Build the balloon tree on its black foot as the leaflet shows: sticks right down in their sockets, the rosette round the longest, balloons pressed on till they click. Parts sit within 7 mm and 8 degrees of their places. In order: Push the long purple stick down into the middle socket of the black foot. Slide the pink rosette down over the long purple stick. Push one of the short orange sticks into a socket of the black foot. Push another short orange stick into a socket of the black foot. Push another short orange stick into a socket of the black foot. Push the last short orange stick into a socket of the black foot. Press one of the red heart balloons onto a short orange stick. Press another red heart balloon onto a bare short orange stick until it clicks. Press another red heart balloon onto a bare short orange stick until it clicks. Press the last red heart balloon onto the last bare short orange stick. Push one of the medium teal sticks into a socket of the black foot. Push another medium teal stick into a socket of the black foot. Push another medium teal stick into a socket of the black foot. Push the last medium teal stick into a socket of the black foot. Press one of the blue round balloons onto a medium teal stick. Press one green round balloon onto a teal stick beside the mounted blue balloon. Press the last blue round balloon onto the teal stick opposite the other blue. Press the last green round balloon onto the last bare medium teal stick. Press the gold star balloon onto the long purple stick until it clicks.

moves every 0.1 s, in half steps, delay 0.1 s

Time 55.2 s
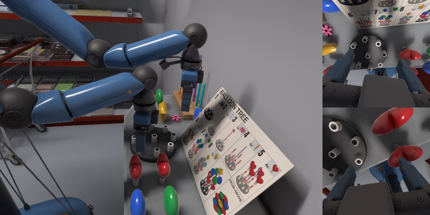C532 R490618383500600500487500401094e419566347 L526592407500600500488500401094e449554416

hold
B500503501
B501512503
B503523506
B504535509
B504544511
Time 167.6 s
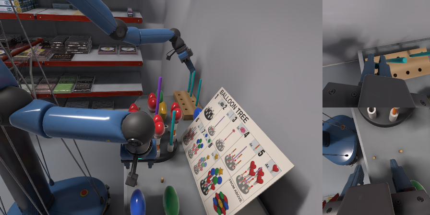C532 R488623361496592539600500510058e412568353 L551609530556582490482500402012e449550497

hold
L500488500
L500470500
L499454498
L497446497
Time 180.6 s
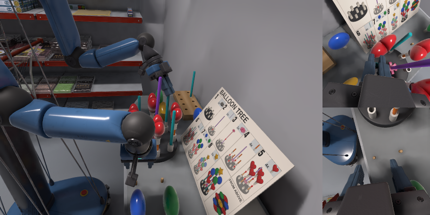C532 R488623361496592539600500510058e412568353 L514597432549577458435500424010e409575464

L500508500
L499508498
L499510498
L499510498
L499510498
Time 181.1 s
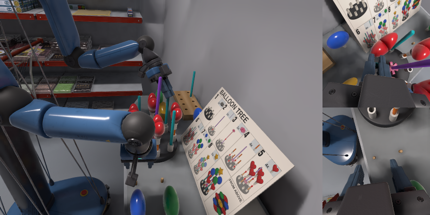C532 R488623361496592539600500510058e412568353 L514600432549577458435500424010e408575464

L499510498
L500510500
L500510500
L499510498
L499506498
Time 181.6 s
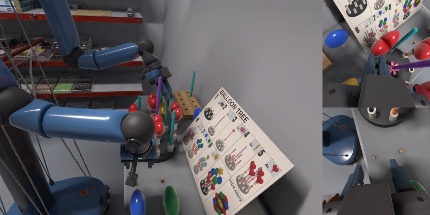C532 R488623361496592539600500510058e412568353 L514603432549577458435500424010e408575464

hold
L500500500
hold
hold
L499500498500500500520
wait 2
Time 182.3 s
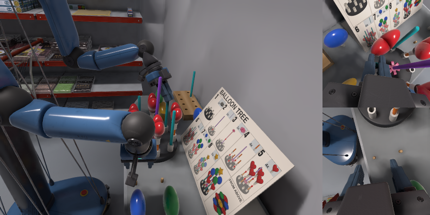C532 R488623361496592539600500510058e412568353 L514604432549577459435500424010e407575464

hold
hold
hold
hold
hold
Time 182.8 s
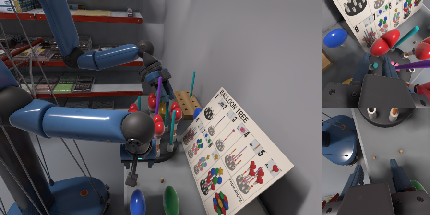C532 R488623361496592539600500510058e412568353 L514604431549577458435500424030e407575464

L500490500
L500476500
L501468502
L500464504
L501466508
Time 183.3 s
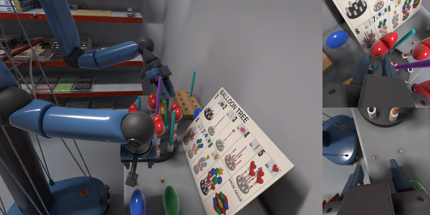C532 R488623361496592539600500510058e412568353 L514601431549577458435500424030e408575464

L505470515
L507478525500498500500
L510484533
L514488544500498500500
L521492561500496500500
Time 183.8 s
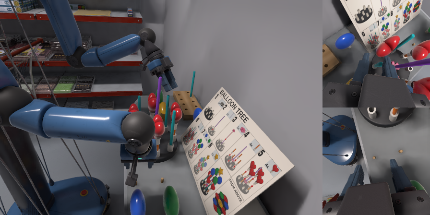C532 R488623361496592539600500510058e412568353 L516593437549577459436500424030e411574465

L526498576500494500500
L531504592500494500500
L534506599500494500500
L534508603500494500500
L533508601500494500500
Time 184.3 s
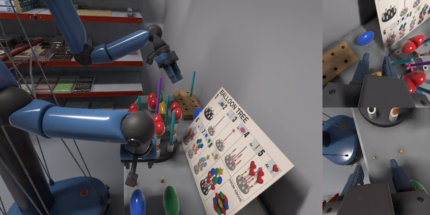C532 R488623361496592539600500510058e412568353 L523592456551577461439500421030e419573470

L533508601500494500500
L533508601503494501500
L535508601503494501500
L535510601500494500500
L535510601500494500500
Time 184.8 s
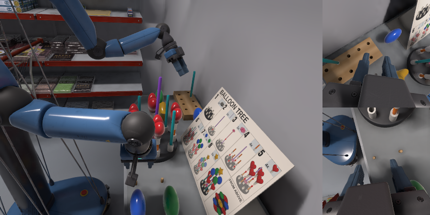C532 R488623361496592539600500510058e412568353 L533595483552577463443500418030e430567480

L535510596502494499500
L533512588502494499500
L529512573500494500500
L525512555
L521514537502496499500
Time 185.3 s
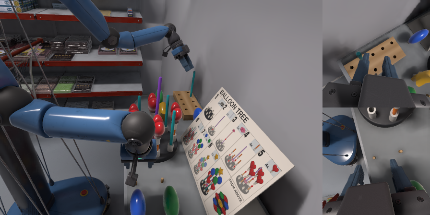C532 R488623361496592539600500510058e412568353 L543598509554577466447500415030e442557492

L520516524
L519520513
L521524503
L523526496
L520526491
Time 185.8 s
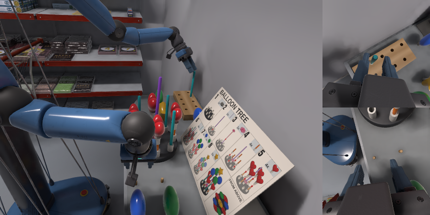C532 R488623361496592539600500510058e412568353 L550604516555577467449500414030e448550497

L514518492
L505508496
hold
hold
L500500500
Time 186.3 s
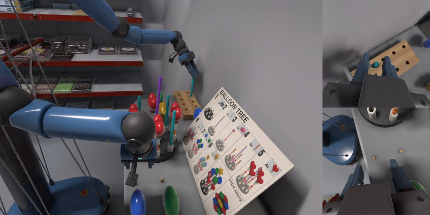C532 R488623361496592539600500510058e412568353 L553608515555577467449500414030e452547497

R500500500500500500505 L500500500500498500470
hold
hold
hold
hold
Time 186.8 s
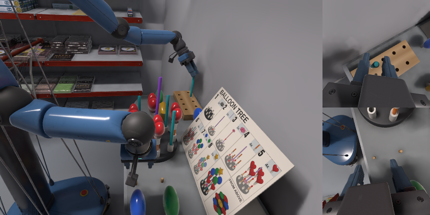C532 R488623361496592539600500510058e412568353 L553608515555577468450500414029e451548497

hold
hold
hold
R501498497 L500496500
R501498482 L500480500
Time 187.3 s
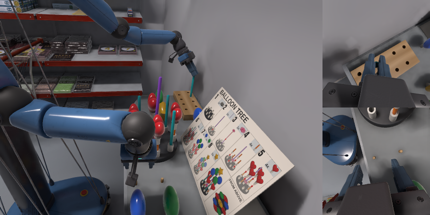C532 R488623361496592539600500510063e412568353 L553608515555577468450500414010e451548497

R501500464503498501500 L499464498
R501502440503496501500 L498452496
R504502421503494501500 L496446491500502500500
R506508412503494501500 L485440472
R509516413502494499500 L474436453500502500500
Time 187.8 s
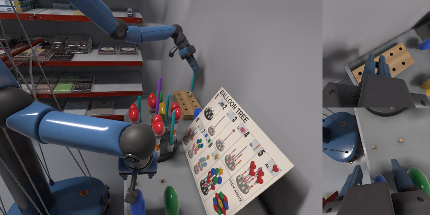C532 R489624349494591540599501512063e415566348 L553598514555577468449500414010e450550496

R509528428502496499500 L461442434500504500500
R507538448502498499500 L455450420
R503544479500498500500 L452456414498504501500
R499544503 L451458412498504501500
R498540514 L449460413498504501500
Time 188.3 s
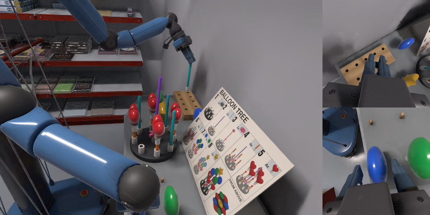C532 R490632332493590542599500516063e423560339 L542583497555577467447501415010e440561486

R498532514 L449460413498506501500
R498518510 L451460412
L450460410500504500500
L450460410500504500500
L450460410498506501500
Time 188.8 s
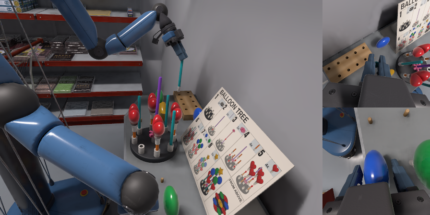C532 R490639335493591542599500516063e424559339 L529573476553577465445500416010e430568476

L451460412
L452460414498504501500
L449462413500504500500
L449462413500506500500
L449466411
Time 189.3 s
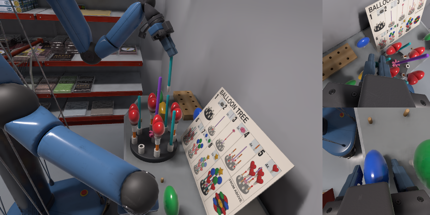C532 R490639335493591542599500516063e424559339 L515562453552577463442500418010e425571468

L448470409498504501500
L448482409498504501500
L449498411500506500500
L455526415
L465548419498504501500
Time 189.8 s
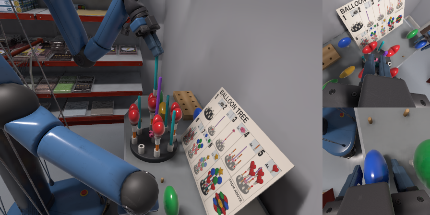C532 R490639335493591542599500516063e424559339 L499556426551577461439500421010e419572460

L480566423498504501500
L493572426499504498500
L495580432500504500500
L492584438
L487586451498502501500
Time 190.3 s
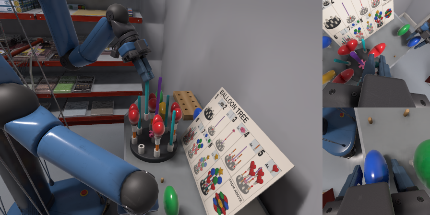C532 R490639335493591542599500516063e424559339 L493571407550577460437500423010e406575459

L482586466499502498500
L484570483499502498500
L491550495
L498526501
L501510502
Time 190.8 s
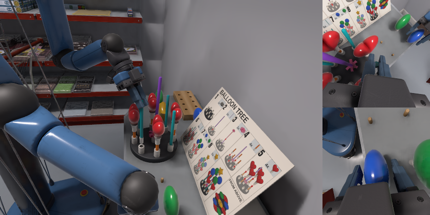C532 R490639335493591542599500516063e424559339 L489593397549577458435500424010e398576463

hold
hold
hold
L498502501
L498506501
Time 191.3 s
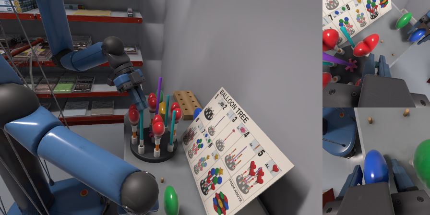C532 R490639335493591542599500516063e424559339 L489595397549577458435500424010e397576463

L498508501
L500508500
L500510500
L500510500
L500510500
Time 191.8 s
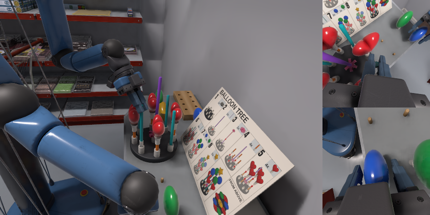C532 R490639335493591542599500516063e424559339 L489597397549577458435500424010e396576464

L498510501
L498510501
L500510500
L500510500
L500510500
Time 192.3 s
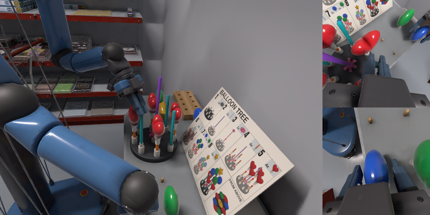C532 R490639335493591542599500516063e424559339 L489600397549577458435500424010e396576464

L500508500
L500508500
L500510500
L500510500
L500508500
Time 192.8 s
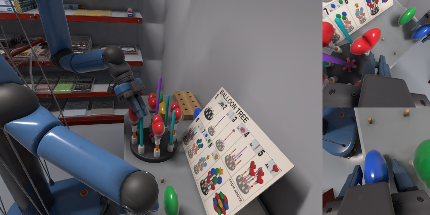C532 R490639335493591542599500516063e424559339 L489603397549577458435500424010e395576464

L500508500
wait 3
R500500500500500500473 L500500500500500500540
L500500500500500500540
L500500500500500500540
L500500500500500500540
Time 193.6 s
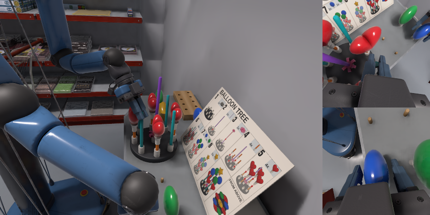C532 R490639335493591542599500516063e424559339 L489604397549577458435500424010e395576464

L500500500500500500540
L498498501500500500540
hold
L500500500
hold
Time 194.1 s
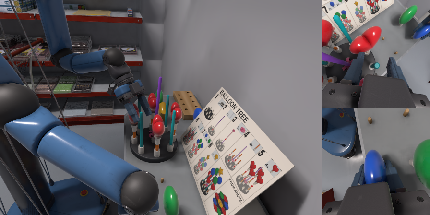C532 R490639335493591542599500516039e424559339 L489604397549577458435500424050e395576465

R500498500500500500496
R500498500500500500504
hold
R500490500500500500504 L498488501
R500472500 L498470501
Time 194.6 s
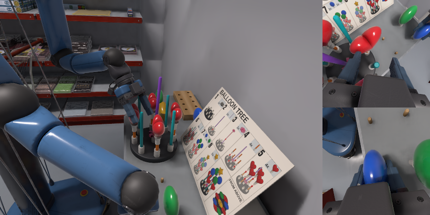C532 R490639335493591542599500516042e424559339 L489604397549577458435500424063e395576464

R500454504 L497456508500502500500
R503442512 L493452523501504502500
R511432530 L487458548502510504500
R521426552 L481472574504514505500
R527428569 L482486596504518505500
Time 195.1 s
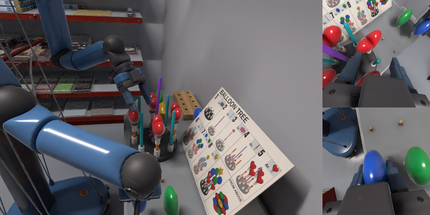C532 R491626338493591541599500516043e421562342 L488594403546578457432500426063e395576465

R531430578 L489496606504520505500
R532434580 L497506609507520506500
R532438580 L503514608507520506500
R532438580 L510522605507520506500
R533438582 L520532601507520506500
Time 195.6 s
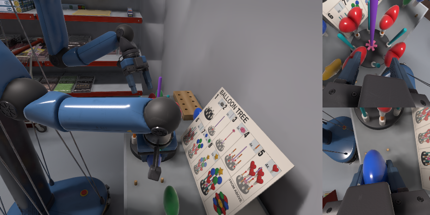C532 R499609356493591541599500516043e426560349 L486593428536581454421500438063e392576466

R533438582 L526540600507520506500
R531438583 L528544599508520503500
R529438583 L529544599508520503500
R528440586 L529544599508520503500
R525444588 L529544597508518503500
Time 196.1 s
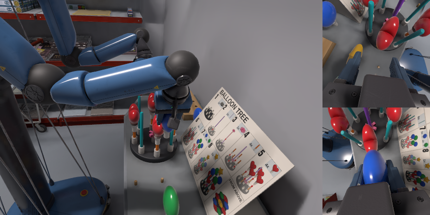C532 R509590380493591541599500516043e435554358 L493604458522585453410499457063e405575469

R518446588 L526546596508518503500
R515458581 L526548596508520503500
R510478570 L525552594510520502500
R507502549 L518558582510518502500
R504526524 L507566563507516501500
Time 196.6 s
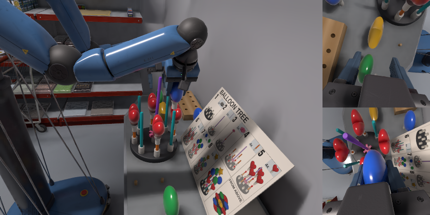C532 R515579403493591541599500516043e443546368 L502617484511589455403499475063e422571478

R501530506 L500570533506510499500
R499516498 L500566504504506500500
L503556488
L503546483
L502532486
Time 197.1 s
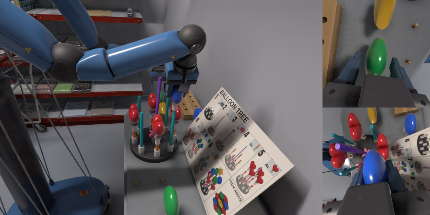C532 R516583406493591542599500516043e442546370 L503635492506590458401499484063e429567483

L501514493
hold
hold
hold
R497504499
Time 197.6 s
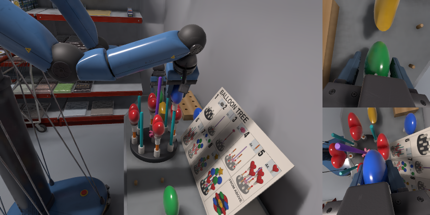C532 R516583406493591542599500516043e442546370 L503639490506591458401499484063e429567482

R499508498
R499512498
R500514500
R498516501
R499516503
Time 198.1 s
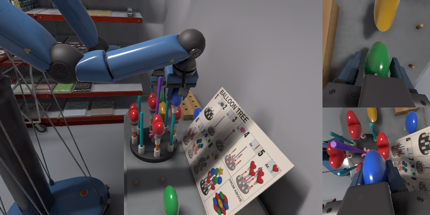C532 R516586406493591542599500516043e442546370 L503639490506591458401499484063e429567482

R501516502
R502516504
R501516502
R500516500
R498522501
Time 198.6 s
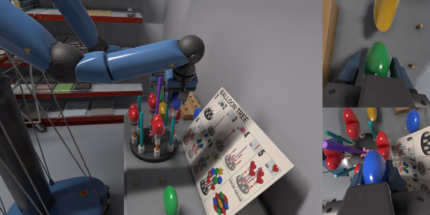C532 R516590407493591541599501516043e442546370 L503639490507591458401499484063e429567482

R501530502
R501536502
R499538498
R499522498
R499506498
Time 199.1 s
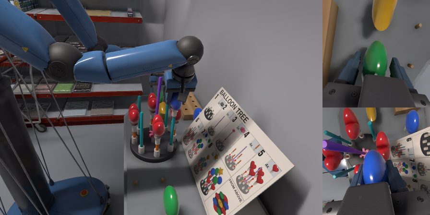C532 R516590407494591542599499516043e442546370 L503639490507590458401500484063e429567482

R500502500
L502500499
hold
hold
R498498501
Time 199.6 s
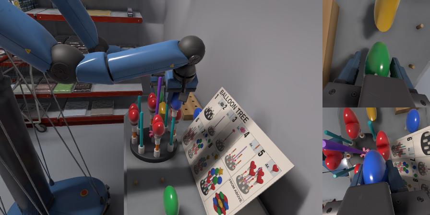C532 R516590407493591541599501516043e442546370 L503639490506591458401499484063e429568482

hold
hold
hold
hold
hold
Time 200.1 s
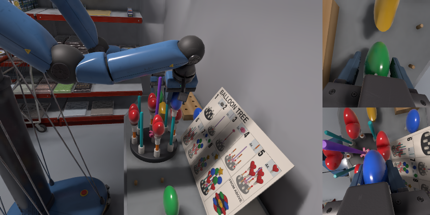C532 R516590407493591541599501516043e442547370 L503639490506591458401499484063e429567482

hold
R500500500500500500515 L500500500500500500473
L500500500
hold
hold
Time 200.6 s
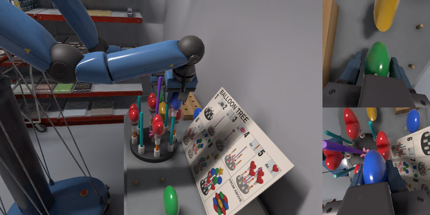C532 R516590407493591541599501516043e442546370 L503639490506591458401499484059e429567482

hold
hold
R500492496 L500490500
R501478488502500499500 L500474500
R504466480 L498456496
